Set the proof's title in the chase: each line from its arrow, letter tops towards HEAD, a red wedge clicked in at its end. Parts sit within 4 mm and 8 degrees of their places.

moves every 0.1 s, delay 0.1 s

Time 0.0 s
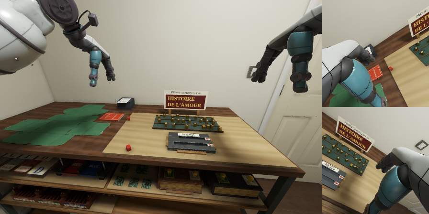C523 R586513331500600500511500599119t521486652i530630654m506630655e661517244 L439519375501600500490500401119t521514652i530370654m506370654e359528291 E506523

hold
R500498500 L500498500
R500494499e499502505 L500494499e503502504
R500489499e498501509 L500488499e505501507
R500485500e498496508 L500484500e507497507
R500481500e497490507 L501481500e508493506
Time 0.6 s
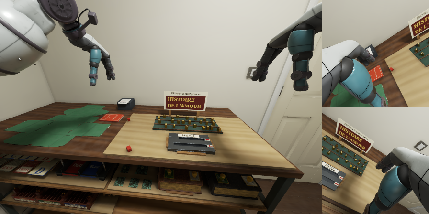C523 R586512332500600501511499599119t521486652i530630654m506630655e660520247 L439518376501600500490501401119t521514652i530370654m506370654e361531294 E506523

R499477499e497488507 L500477499e508491506
R499473499e496485508 L500472499501500500500e508486507
R500476500501500500500e497485506 L500476500e506485504
R500478500e497484504 L500478500e505484503
R500478500e497482503 L501477500e506482503
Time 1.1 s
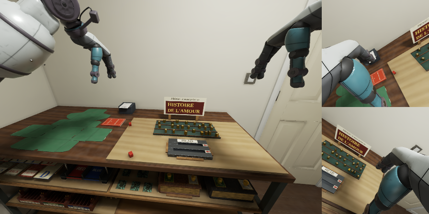C523 R586511334500600501511499599119t521486652i530630654m506630655e658524253 L439516379501600501490501400119t521514652i530370654m506370654e365536299 E506523

R500477500e497481503 L501477500e505481502
R500478500e497481502 L500477500e504482501
R500479500e498482502 L500479500e504484501
R500479500e498482502 L500479500e504483501
R500477500e498480501 L500477500e504481501
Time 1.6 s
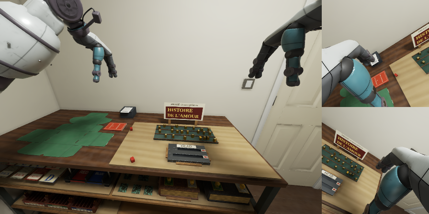C523 R586511337500600501511499599119t521486652i530630654m506630655e657526257 L439516382501600501490501401119t521514652i530370654m506370654e368538303 E506523

R500477499e498479500 L500477499e504481500
R500477499e498479500 L500477499e504480500
R500475499e497478500 L500475499501500501500e504479499
R500475499e498477498 L500475500e504478499
R500478500e498479498 L500477500e504480499
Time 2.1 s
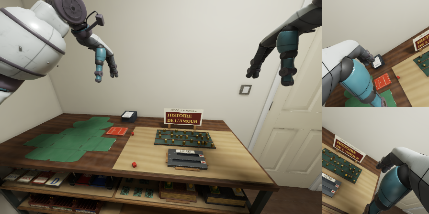C523 R587511341500600501510499599119t521486652i530630654m506630655e656528261 L439516385501600502490502401119t521514652i530370654m506370654e370540307 E506523

R500481500e498482498 L500481500e503483498
R500481500501500500500e498481497 L500481500e503482497
R500478500e498478496 L500478499e504480496
R499477500e497476496 L500476499e505479496
R499478499e497476495 L500477500e505479496
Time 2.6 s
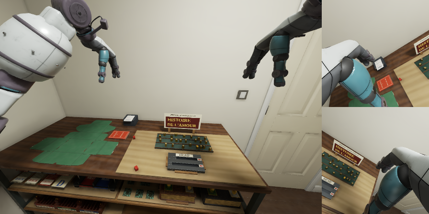C523 R587513347500600502511498599119t521486652i530630654m506630655e656531266 L440518391501600502490502401119t521514652i530370654m506370654e373543311 E506523

R500483500e497480495 L501483501e505483496
R501487501e497484495 L501488501e505487495
R501491503499500500500e498484492 L500492502500500500500e504488493
R500497503 L500497503499500500500e505494496
R500503503499500500500e498500500 L500504503e505503501
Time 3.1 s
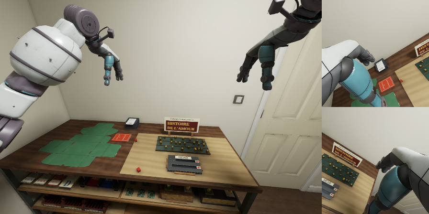C523 R588519356500600501510499599119t521486652i530630654m506630655e655534270 L441524400501600501490501401119t521514652i530370654m506370654e377549317 E506523

hold
hold
hold
L500497498
hold
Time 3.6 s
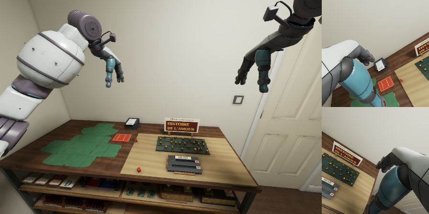C523 R588520356500600500510500599119t521486652i530630654m506630655e655535271 L441526401501600500490500400119t521514652i530370654m506370654e377550317 E506523

B502497500
B505492500
B508487500
B512482500
B515477500
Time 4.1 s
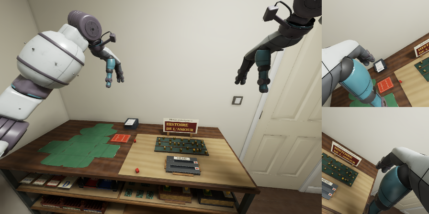C523 R588520356501600500510500599119t521486652i530630654m506630655e656535272 L441526401501600501490501400119t521514652i530370654m506370654e378550318 E506523

B517473500
B519469500
B521467500
B523465500
B524464500
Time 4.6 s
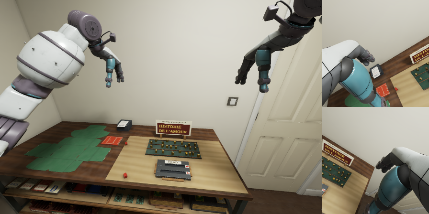C523 R588520356500600500510500599119t521486652i530630654m506630655e655535272 L441526401501600501490501400119t521514652i530370654m506370654e378550318 E506523

B524463500
B523464500
L500499499 B522465500
B521468500
B519471500
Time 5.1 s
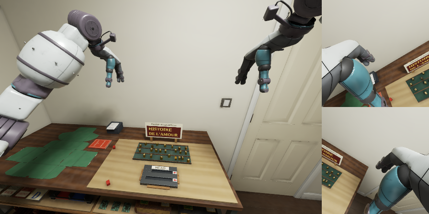C523 R588520356500600500510500599119t521486652i530630654m506630655e655535271 L441526400501600500490501400119t521514652i530370654m506370654e377550317 E506523

B517474500
B514478500
B511483500
B507488500
B504493500
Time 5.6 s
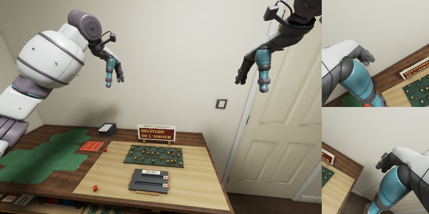C523 R588520356500600500510500599119t521486652i530630654m506630655e654535271 L441526400500600500490500400119t521514652i530370654m506370654e377550317 E506523

hold
hold
hold
hold
hold
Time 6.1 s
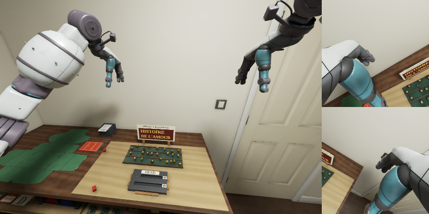C523 R588520356500600500510500599119t521486652i530630654m506630655e655535271 L441526400501600501490501400119t521514652i530370654m506370654e378550318 E506523

hold
hold
hold
hold
R499500500
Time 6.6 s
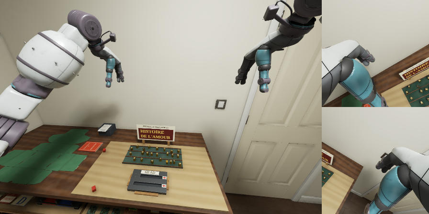C523 R588520356500600500510500599119t521486652i530630654m506630655e655535271 L441526400501600501490501400119t521514652i530370654m506370654e378550318 E506523

E502507
E507529
E514559
E520583
E521587
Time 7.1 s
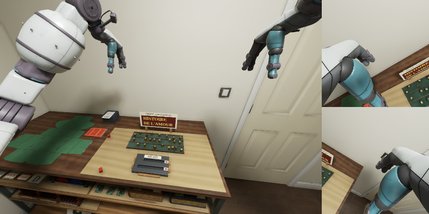C534 R594515353500600500515500599119t521486652i530630654m506630655e657530265 L449521404501600500485501401119t521514652i530370654m506370654e382545324 E508534

E517568
hold
hold
hold
hold
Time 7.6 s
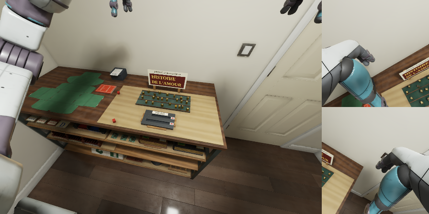C547 R602510349500600500521500598119t521486652i530630654m506630655e659525258 L460515409501600500479501402119t521514652i530370654m506370654e388540334 E512547

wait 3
Lm500501500
Li498500500m500518500
Li495500500m500550485
Li493500499m502567457
Li494500499m503554442
Lm503526455
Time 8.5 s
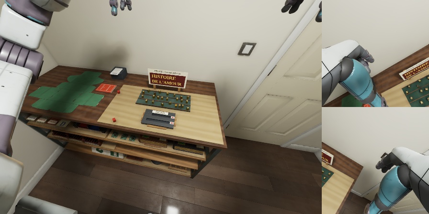C547 R602510349500600500521500598119t521486652i530630654m506630655e659525258 L460515409501600500479501402092t522514652i524371653m506431627e388540334 E512547

hold
Lm500502493
hold
Lm500500499
hold
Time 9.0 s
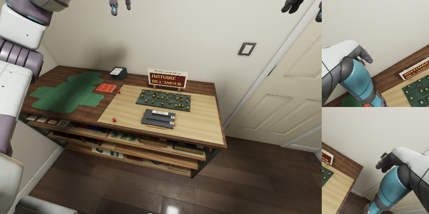C547 R602510349500600500521500598119t521486652i530630654m506630655e659525258 L460515409501600500479501402085t522514652i522371653m509446593e388540334 E512547

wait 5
L502507500500501500500t500497501i500510502e493499496
L504516499500502500500t500494501i500514502e488499493
L506528499500503500500t500491501i500515501e487509492
L509536499500504500500t500489500i500512500e490518493
L510543499500505500500t499489500i499511500
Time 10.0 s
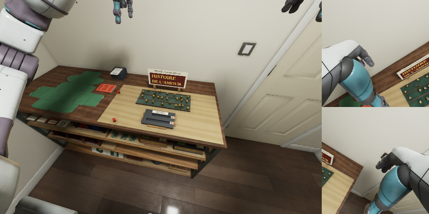C547 R602510350500600500521500598119t521486652i530630654m506630655e659525258 L463526409500600501475501403067t522504653i522388654m509446593e384543331 E512547

L510542499500505500500t499489500i499511500
L510542499499505499500t500489500i500511500
L510542498499505499500t500489500i500511500
L510543498500505500500t500489500i500511500
L510543498500505500500t500489500i501511500
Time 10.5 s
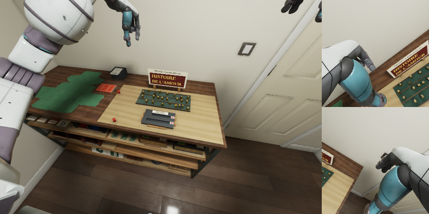C547 R602510350500600500521500598119t521486652i530630654m506630655e659525258 L469550409500600500466500406042t521488653i521405654m509446593e380556328 E512547

L510542498500505500500t500489500i501511500
L510543499500505500500t500490500i501511500
L510543499500505500500t500490500i501509500
L510543499500505499500t500490500i500504500
L510543499500505499500t500490500i500503500
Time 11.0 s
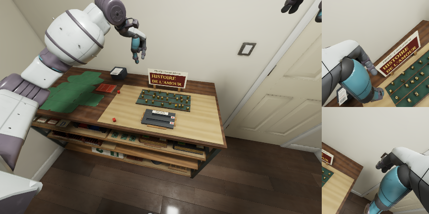C547 R602510350500600500521500598119t521486652i530630654m506630655e659525258 L474573408500600501458501409019t521472653i523419655m509446593e378568324 E512547

L510544498500505500500t500499500i500503500
L510544498500505500500t501488497i502516496m500500497
L510544498500505500500t500499500i500500501m499500500
L510544499500505500500t500497501i499496501m500500501
L510544499500505500500t500497500i500499500m500500501
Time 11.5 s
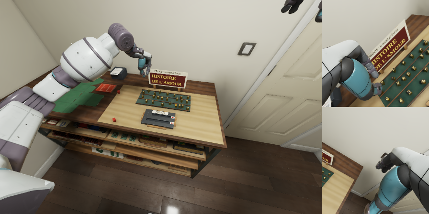C547 R602510350500600500521500598119t521486652i530630654m506630655e659525258 L480597407500600500449500414009t521465653i524423655m508446592e378579320 E512547

L510544498500505499500t500499500i500497500m500500501
L510545498500505499500
L510545499500504500500
L510544499500504500500
L509540499500504500500e503513496
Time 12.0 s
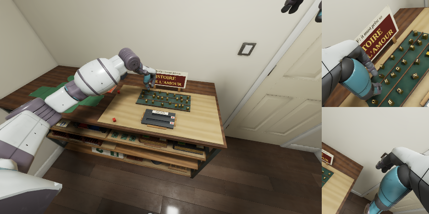C547 R602510350500600500521500598119t521486652i530630654m506630655e659525258 L485621406500600500442500418009t521463653i524421655m508446593e381589317 E512547

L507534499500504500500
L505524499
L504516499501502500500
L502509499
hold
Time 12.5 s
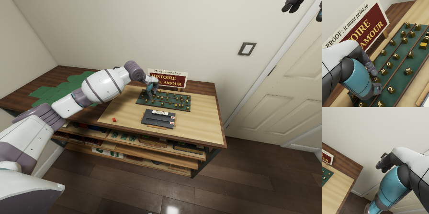C547 R602510349500600500521500598119t521486652i530630654m506630655e659525258 L488633406500600500438500421009t521463653i524421655m508446593e382593315 E512547

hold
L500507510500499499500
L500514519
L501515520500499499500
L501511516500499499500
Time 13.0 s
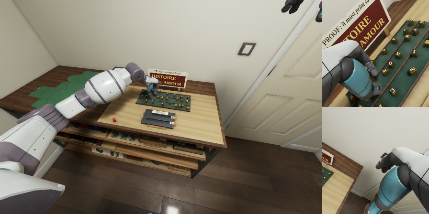C547 R602510349500600500521500598119t521486652i530630654m506630655e659525258 L488637412501600500439501421009t521463653i524421655m508446593e385595317 E512547

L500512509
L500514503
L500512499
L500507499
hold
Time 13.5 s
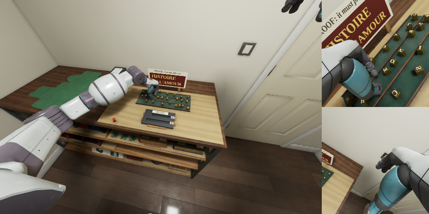C547 R602510349500600500521500598119t521486652i530630654m506630655e659525258 L488643414501600500440501420009t521463653i524421655m508446593e387597316 E512547

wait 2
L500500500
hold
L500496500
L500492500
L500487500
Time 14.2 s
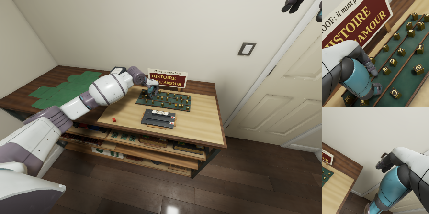C547 R602510349500600500521500598119t521486652i530630654m506630655e659525258 L488642414501600500440501420009t521463653i524421655m508446593e387596316 E512547

L500485499
L500487496
L499492492
R500500500 L499498490
L499500492
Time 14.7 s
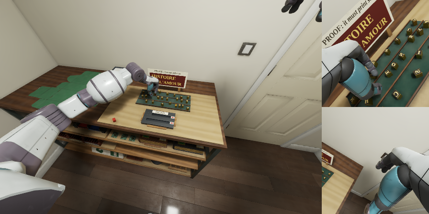C547 R602510349500600500521500598119t521486652i530630654m506630655e659525258 L488637412501600500440501420009t521463653i524421655m508446593e385595316 E512547

hold
hold
hold
hold
hold
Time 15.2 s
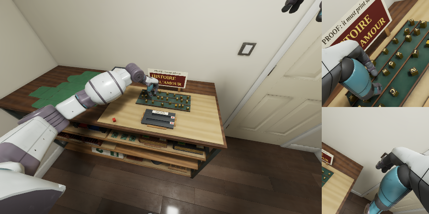C547 R602510349500600500521500598119t521486652i530630654m506630655e659525258 L488637410501600500440501420009t521463653i524421655m508446593e384595316 E512547

L492497500500502500500
L483494501500504500500
L473495503500505499500e482488493
L468500504500506499500
L472504503500506500500
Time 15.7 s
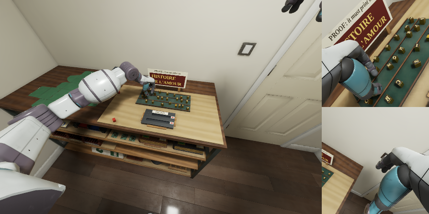C547 R602510349500600500521500598119t521486652i530630654m506630655e659525258 L478635411502600500434502425009t521463653i524421655m508446593e377591313 E512547

L480506502499505500500
L490504501
L497502501
hold
hold
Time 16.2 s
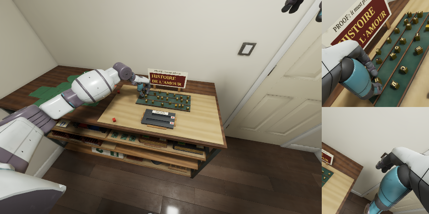C547 R602510349500600500521500598119t521486652i530630654m506630655e659525258 L472637412502600500431501428009t521463653i524421655m508446593e375590311 E512547

L501504506
L502508513
L502513511
L501514504501499501500
L500512500
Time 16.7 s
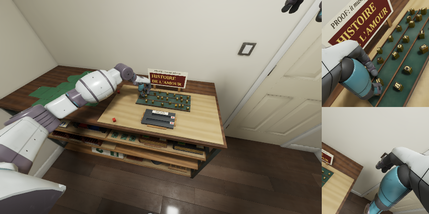C547 R602510349500600500521500598119t521486652i530630654m506630655e659525258 L473642415501600499431501427009t521463653i524421655m508446593e378592312 E512547

L500506499
L499502500
L500501500
hold
hold
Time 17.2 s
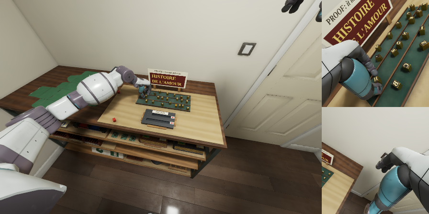C547 R602510349500600500521500598119t521486652i530630654m506630655e659525258 L473644416501600500431501427009t521463653i524421655m508446593e378593312 E512547

L500500500t500499500i500501500
Lt500496500i500504500
hold
Lt500496500i500504500
Lt500497500i501504500
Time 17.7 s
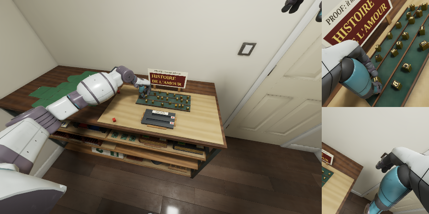C547 R602510349500600500521500598119t521486652i530630654m506630655e659525258 L473644416501600500431501427004t522460653i524424655m508446593e378593312 E512547

Lt500501500i500501500
Lt500497499i500504499m500500498
Lt501492497i501508497m500501496
L500499500t501489497i502510497
L500495500m500500496
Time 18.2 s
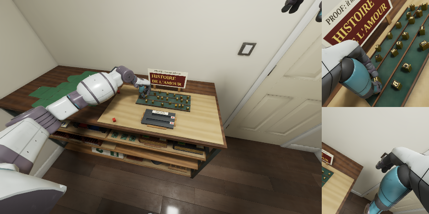C547 R602510349500600500521500598119t521486652i530630654m506630655e659525258 L473644416501600500431501427002t522459652i524426654m508446590e378593312 E512547

L500490500t501490497i502510497m500500496
L500484500i501510497m500500496
L501481499500501500500m500500496
L504486495500507500500
L508494490499515500500t501490498m501500496
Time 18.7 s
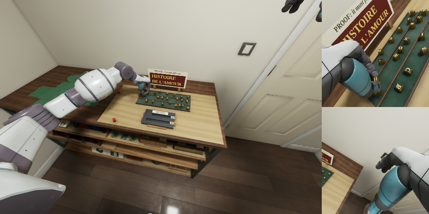C547 R602510349500600500521500598119t521486652i530630654m506630655e659525258 L474636415501600500428501430002t521458652i524426655m508446584e378591313 E512547

L514498484499524500500
L519498479500531500500m500500496
L521499476500535500500
L521498475499536500500e516499513
L522498475499536500500m500498498e520499515
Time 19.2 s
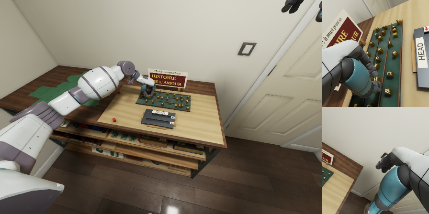C547 R602510349500600500521500598119t521486652i530630654m506630655e659525258 L483635403501600501402501479002t521458653i524426655m509446580e383591317 E512547

L522498476499536500500e523500516
L522499475499537500500e527501517
L521499475499537500500e529500518
L521499476499536501500
L521499475499536501500
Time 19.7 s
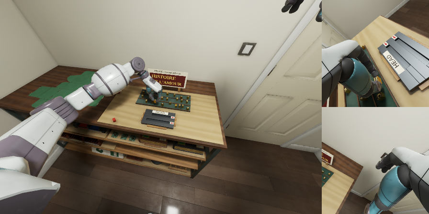C547 R602510349500600500521500598119t521486652i530630654m506630655e659525258 L495635390502600501411501545003t521458653i524426655m509444578e396591326 E512547

L522499475499536501500
L522499476499536501500
L522500475499536501500e535495516
L522501475500536501500e533492516
L521500476500536501500e530481519
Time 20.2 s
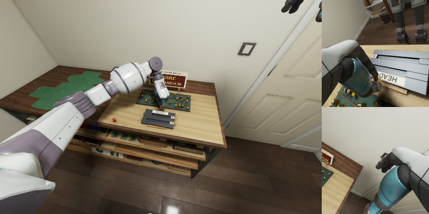C547 R602510350500600500521500598119t521486652i530630654m506630655e659525258 L506635376502600501458500591003t521458653i524426655m509444578e413589334 E512547

L520501476500536502500e527470521
L518500479500532502500e524465520
L515501481499526501500e521468516
L510501486499519501500e516474512
L507501492499513500500e511479508
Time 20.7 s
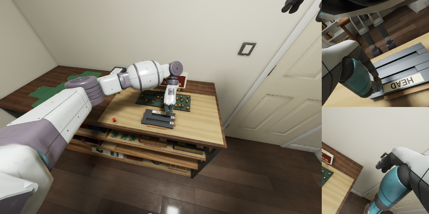C547 R602510349500600500521500598119t521486652i530630654m506630655e659525258 L515635366501600501511499599003t521458653i524426655m509444578e424573343 E512547

L503503496499506500500e506486505
L500504499e502491503
L500503500500500500500e500496501
hold
hold
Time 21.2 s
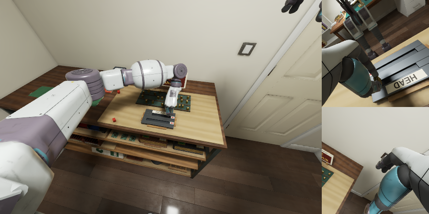C547 R602510349500600500521500598119t521486652i530630654m506630655e659525258 L517636364501600500517500599003t521458653i524426655m509444578e426569344 E512547

hold
L500501500
L500502499500499500500
L501504498500498500500
L501505498500498500500
L501505498500498500500
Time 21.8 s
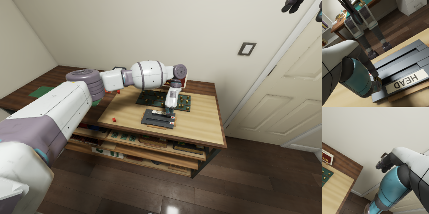C547 R602510349500600500521500598119t521486652i530630654m506630655e659525258 L517638364501600500515500599003t521458653i524426655m509444578e426570344 E512547

L501505499
L500505499t503490497
L500506499
L500506500
L502505500
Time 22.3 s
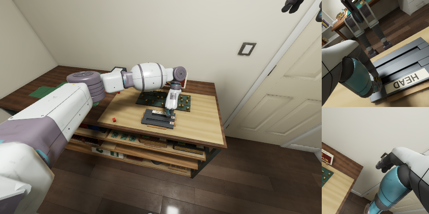C547 R602510349500600500521500598119t521486652i530630654m506630655e659525258 L517641363501600500513500599003t522458653i524426655m509444578e426572343 E512547

L503504499
L503504499
hold
hold
L500500500
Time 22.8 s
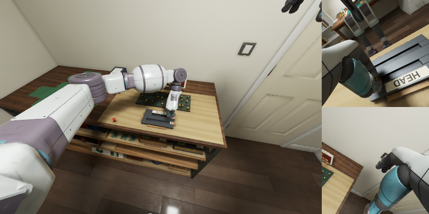C547 R602510349500600500521500598119t521486652i530630654m506630655e659525258 L518643363501600500513500599003t523458653i524426655m509444578e427573343 E512547

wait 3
Lt500495499i501505499
Lt500499500i500501500
Lt500501500i500499500
hold
Lt500501500i500499500
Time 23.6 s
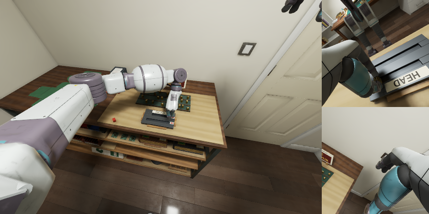C547 R602510349500600500521500598119t521486652i530630654m506630655e659525258 L518643363501600500513500599005t522460653i524424655m509444578e427573343 E512547

hold
Lt500503500i499498500
hold
Li500498500m500500502
Li500498500m500501506
